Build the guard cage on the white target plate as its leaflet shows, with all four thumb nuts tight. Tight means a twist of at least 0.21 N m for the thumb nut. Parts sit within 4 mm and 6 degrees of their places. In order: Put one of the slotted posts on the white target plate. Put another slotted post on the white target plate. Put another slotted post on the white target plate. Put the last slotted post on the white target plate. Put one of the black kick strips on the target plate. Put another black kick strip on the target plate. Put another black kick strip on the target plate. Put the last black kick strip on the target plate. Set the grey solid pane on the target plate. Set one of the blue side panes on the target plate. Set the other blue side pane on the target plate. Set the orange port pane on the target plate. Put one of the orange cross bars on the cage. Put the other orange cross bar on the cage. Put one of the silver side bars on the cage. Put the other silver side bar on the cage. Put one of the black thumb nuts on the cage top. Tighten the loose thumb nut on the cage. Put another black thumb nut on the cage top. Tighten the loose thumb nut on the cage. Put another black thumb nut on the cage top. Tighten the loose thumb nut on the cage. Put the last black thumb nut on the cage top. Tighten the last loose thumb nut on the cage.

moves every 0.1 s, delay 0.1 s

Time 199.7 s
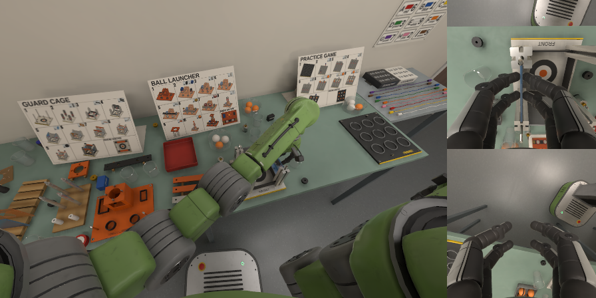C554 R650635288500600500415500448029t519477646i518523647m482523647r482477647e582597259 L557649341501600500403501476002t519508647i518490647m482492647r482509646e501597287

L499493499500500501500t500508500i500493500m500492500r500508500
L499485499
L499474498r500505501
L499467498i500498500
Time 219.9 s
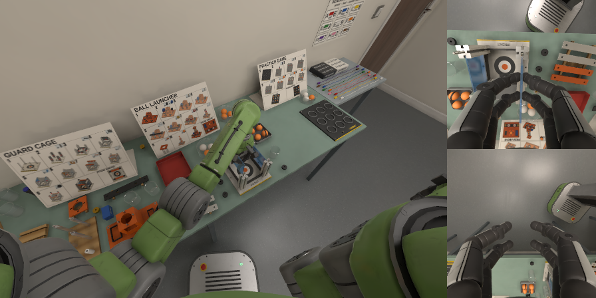C554 R650635288500600500415500448029t519477646i518523647m482523647r482477647e583597259 L517657346500600499414499449000t519506646i518493646m482493646r482506646e477605282

L498531499
L498536499
L499535498
L499526498
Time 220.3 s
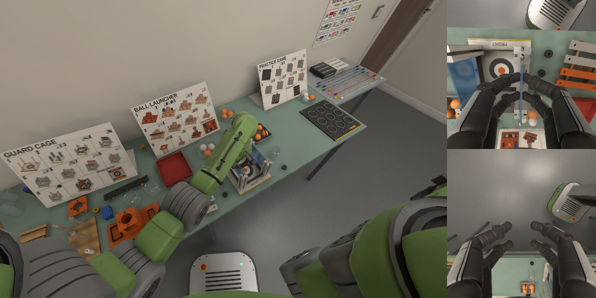C554 R650635288500600500415500448029t519477646i518523647m482523647r482477647e583597259 L517671346500600499414499449000t519506646i518493646m482493646r482506646e477611281

L499515499
L499506499
hold
hold
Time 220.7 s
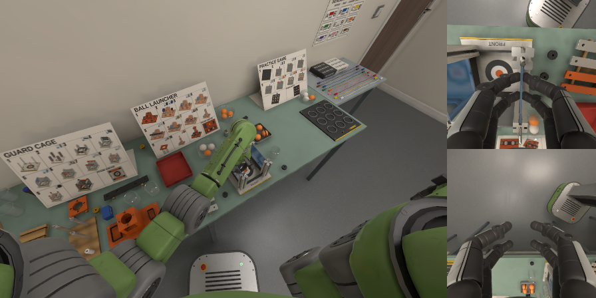C554 R650635288500600500415500448029t519477646i518523647m482523647r482477647e583597259 L517677346500600499414499449000t519506646i518493646m482493646r482506646e476615281

Lt500488494i500518491m500517492r500483491
Lt500501500i500501500m500501500r500499500
L499499499i500499500m500499500r500501500
Lt500501500i500499500m500499500r500501500
Lt500501499i500499499m500499499r500501499
L499498499t500502499i500498499m500498499r500502499
L499491499t500507500i500493500m500493500r500507500e501500500
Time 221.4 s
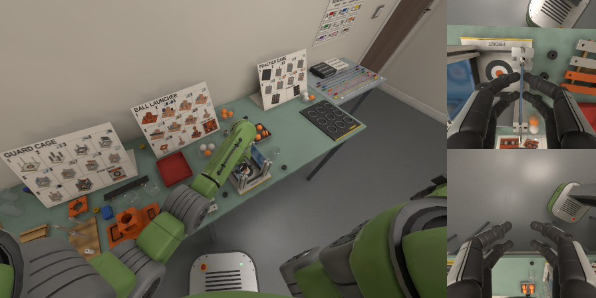C554 R650635288500600500415500448029t519477646i518523647m482523647r482477647e583597259 L517677346500600499414500449003t519509646i518491646m482491646r482509646e476615281

L500482499
L499475499
L498474498
L493483497500499500500
